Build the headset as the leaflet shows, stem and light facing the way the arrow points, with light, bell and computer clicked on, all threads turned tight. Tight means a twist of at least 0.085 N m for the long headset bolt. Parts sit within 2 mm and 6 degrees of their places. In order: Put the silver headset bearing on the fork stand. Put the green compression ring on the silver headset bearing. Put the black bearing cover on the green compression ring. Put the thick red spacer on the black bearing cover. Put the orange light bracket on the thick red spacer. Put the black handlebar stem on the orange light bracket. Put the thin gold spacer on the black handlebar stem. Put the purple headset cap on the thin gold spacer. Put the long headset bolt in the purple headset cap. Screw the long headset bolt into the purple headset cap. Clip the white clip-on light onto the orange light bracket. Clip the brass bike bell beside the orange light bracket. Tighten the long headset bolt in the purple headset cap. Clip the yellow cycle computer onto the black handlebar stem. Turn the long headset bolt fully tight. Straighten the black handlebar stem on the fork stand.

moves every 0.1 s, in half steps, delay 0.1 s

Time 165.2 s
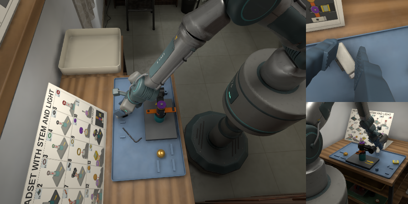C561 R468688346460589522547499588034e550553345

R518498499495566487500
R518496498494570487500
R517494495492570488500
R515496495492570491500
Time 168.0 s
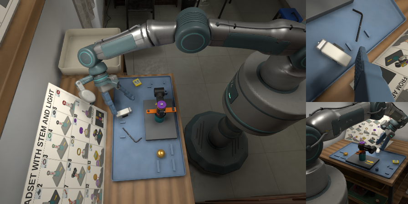C561 R463684334526574438419482444088e533595371

R491526505488532495500
R497528500494512500500
R500514500
hold
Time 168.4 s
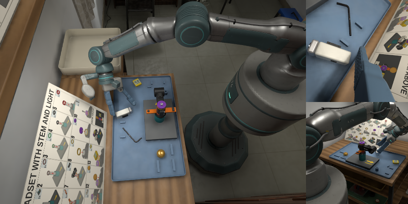C561 R461689335518569430411481458088e533597374

R504496501
R504496501500500500500
R504500501
R509508503500502500500
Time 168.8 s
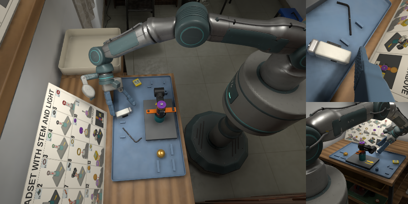C561 R461689335518569430411481458088e533597374

R510516504
R509518503
R506518503
R504512501
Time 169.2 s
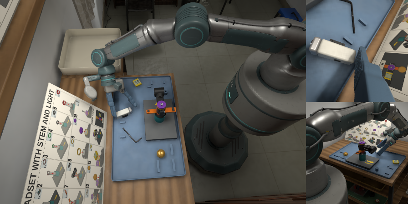C561 R462693335518569430411481459088e533598374

R506506503
R507504501
hold
hold
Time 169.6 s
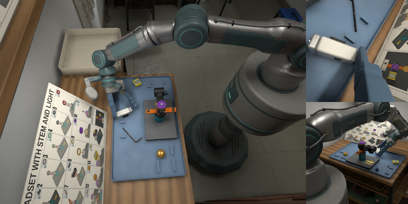C561 R463694336518569430411481459088e533599374

R504498498500500500482
hold
R503496500
hold
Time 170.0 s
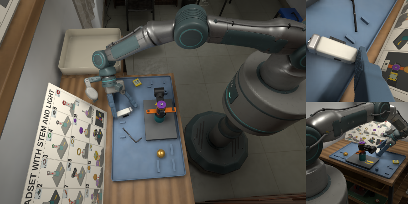C561 R463694336518569430411481459078e533599374

hold
hold
R503490500500500500492
R503480500
R504474501
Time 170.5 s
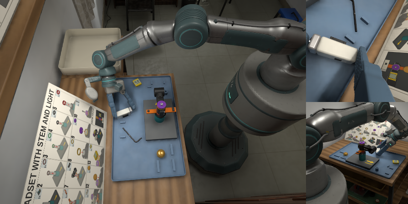C561 R463693336518569430411481459077e533598374

R504470501
R504474501
hold
hold
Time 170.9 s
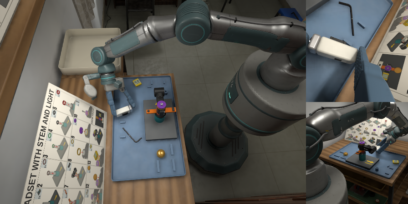C561 R463689336518569430411481459077e533594374

hold
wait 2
R503494500
hold
hold
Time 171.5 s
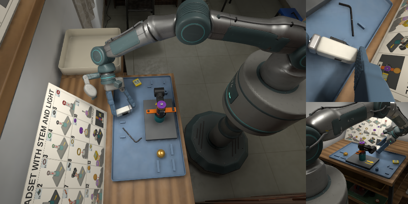C561 R463688336518569430411481459077e533594374

hold
R504496501509500505500
R506496503519500509500
R507492501535500516500
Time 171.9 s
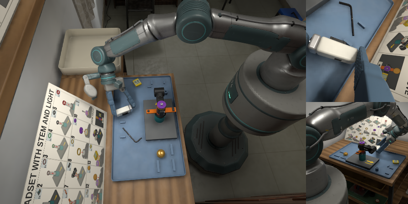C561 R463688336516574434412481457077e534589373

R507494504545502519500
R507492504550500521500
R508494506550500521500
R505496506550500523500
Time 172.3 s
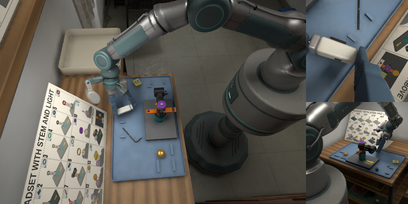C561 R464688336503592462414483451077e539570363

R505498506550500524500
R505500506550500523500
R506500509550502523500
R504502508550502523500
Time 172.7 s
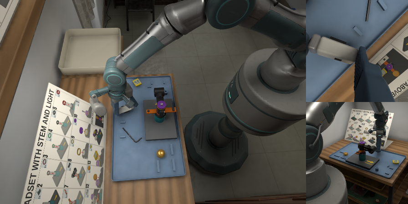C561 R465688338487599497417487446077e544560351

R504504508550502522500
R504508508550500522500
R503510509549500523500
R503510509551502525500
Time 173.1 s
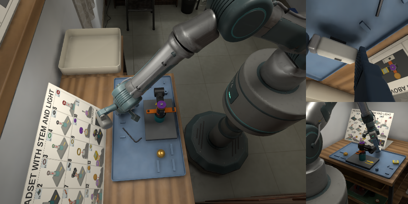C561 R465690339470589534419494442077e547561339

R500510510549502524500
R502512508541502521500
R502512508530502516500
R503512507516500509500
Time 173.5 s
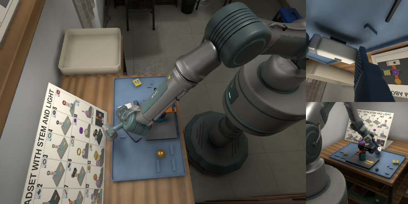C561 R465693340460574554419499442077e547570328

R502512504508500503500
hold
R502500501500500500500
hold
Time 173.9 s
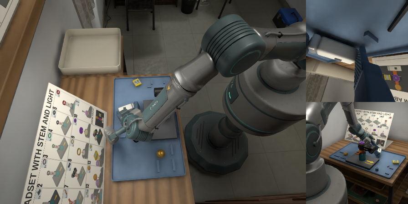C561 R465695340459572557419500442077e546573327

hold
hold
R503500502
R503502502
hold
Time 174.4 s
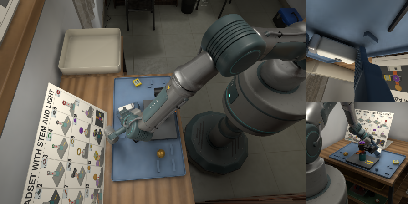C561 R465696340459572557419500442077e546573327

R502498501
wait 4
R500498503
hold
hold
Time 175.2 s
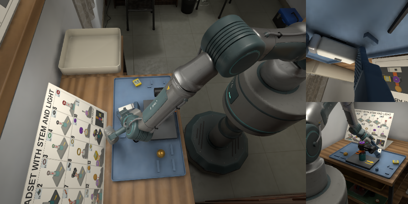C561 R465696340460572557419500442077e546573327

hold
R503500502
R503502502
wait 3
R503500502499500502511
hold
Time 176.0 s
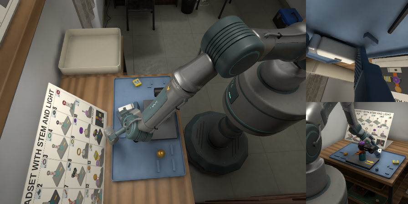C561 R465696340460571557419501442077e546574327

hold
hold
R502496501
R500490500
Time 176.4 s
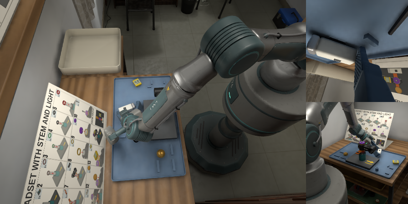C561 R465696340459571557419500442088e546574327

R497486498
R498482499
R500482500
hold
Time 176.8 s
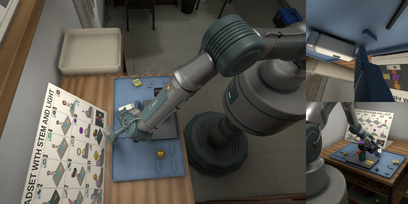C561 R464694340459571557419500442088e546572327

hold
R503496502
hold
R503494500
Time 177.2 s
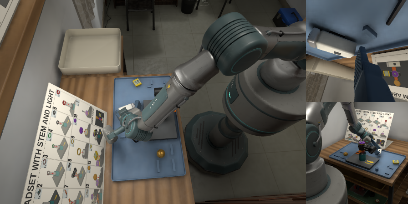C561 R464693340459572557419500442088e546572327

R503482500
R503468502497504498460
R504464505487518494460
R504470508477534487460
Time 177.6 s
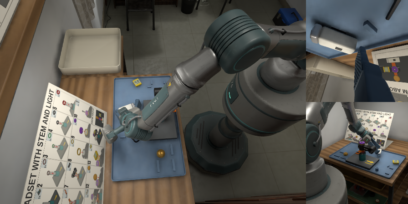C561 R465688340464574556416499446088e547568329

R505480508467544484500
R508490506463550485466
R508496508460552488500
R506498506459552491500
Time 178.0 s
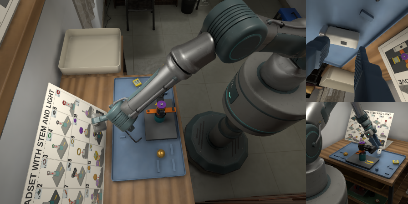C561 R465686341487588546403499474045e544568336

R507498507458552495500
R507496509458550499500
R506496510458550503500
R507498509458552507500
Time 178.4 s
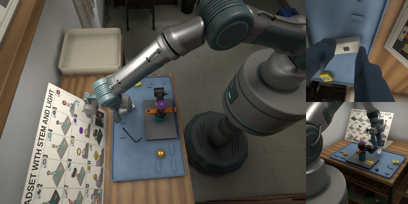C561 R466686343501598520401499512038e542566348

R506500509459552511500
R507498510461552515500
R508498510462552519500
R507498510466550521500
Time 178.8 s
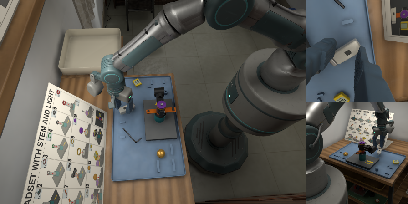C561 R467687344494599491413499549038e544558358

R506500510470546524500
R506500508473542523500
R507500507478536520500
R504498507485528516500
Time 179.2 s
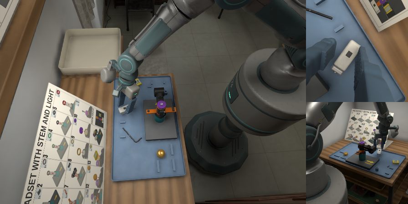C561 R468687346470592475436500576038e548552363

R503498505490522515500
R505498504490520513500
R505500503491520513500
R505504503492518512500
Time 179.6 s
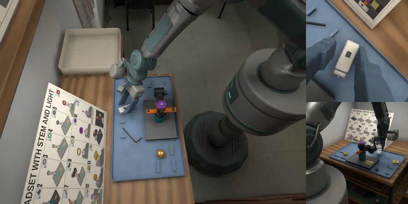C561 R468687347459588475447500585038e549550364

R505510503494516510500
R503512504495512509500
hold
R501500503
